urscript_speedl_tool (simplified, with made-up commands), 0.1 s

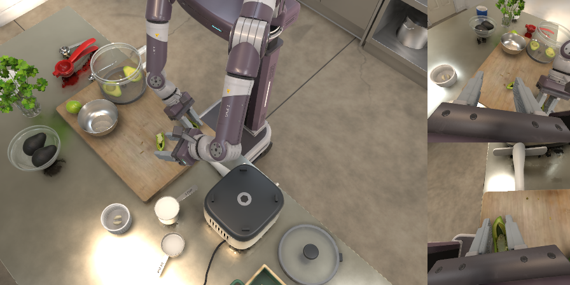R -71 1142 703, 54 75 -38, -57 0 -82, 27. L -144 960 526, -76 56 35, 42 0 91, 57. Base. Camera 1189, 0 87 49, 100 1 0

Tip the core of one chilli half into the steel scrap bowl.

right: speedl(in_tool([0.050, 0.028, -0.102, 0.00, 0.00, 0.00]), a=5)
right: rq_move(185)
left: speedl(in_tool([0.000, 0.000, 0.000, 0.00, 0.00, 0.00]), a=5)
left: rq_move(100)
set_base([0.000, 0.000, 0.00])
